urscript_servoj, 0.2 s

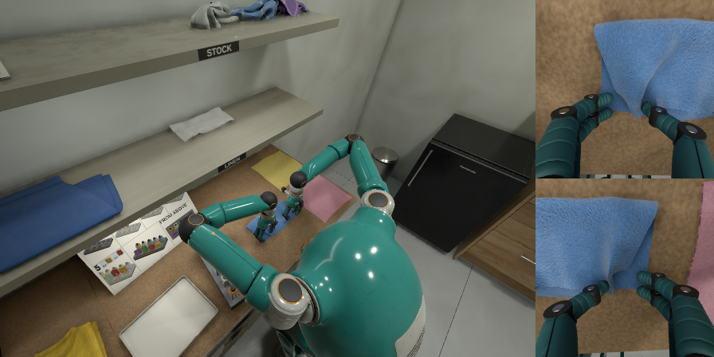R joints 109 71 -89 131 -93 74 -6, 383 -162 19, 0 0 -100, 2 -100 0, 37, tips 0 -30 145, 12 24 146, -12 24 146. L joints 116 42 -89 117 -90 75 11, 381 9 19, 0 0 -100, 2 -100 0, 38, tips 0 31 145, 12 -24 146, -12 -24 146. Torso joints 395. Base. Camera -28 435 949, 50 -51 -70, -68 -73 5
servoj([1.9104, 1.2321, -1.5603, 2.2877, -1.6166, 1.2860, -0.1128]) # right
rq_move(179) # right
set_thumb([0.000, -0.030, 0.145]) # right
set_index([0.012, 0.024, 0.146]) # right
set_middle([-0.012, 0.024, 0.146]) # right
servoj([2.0238, 0.7358, -1.5514, 2.0377, -1.5709, 1.3138, 0.1859]) # left
rq_move(178) # left
set_thumb([0.000, 0.031, 0.145]) # left
set_index([0.012, -0.024, 0.146]) # left
set_middle([-0.012, -0.024, 0.146]) # left
set_torso([0.395])
set_base([0.000, 0.000, 0.0000])

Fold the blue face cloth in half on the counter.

servoj([1.9091, 1.2341, -1.5617, 2.2872, -1.6192, 1.2866, -0.1158]) # right
rq_move(157) # right
set_thumb([0.000, -0.038, 0.146]) # right
set_index([0.012, 0.027, 0.147]) # right
set_middle([-0.012, 0.027, 0.146]) # right
servoj([2.0227, 0.7442, -1.5515, 2.0434, -1.5707, 1.3144, 0.1832]) # left
rq_move(165) # left
set_thumb([0.000, 0.034, 0.145]) # left
set_index([0.012, -0.028, 0.146]) # left
set_middle([-0.012, -0.027, 0.146]) # left
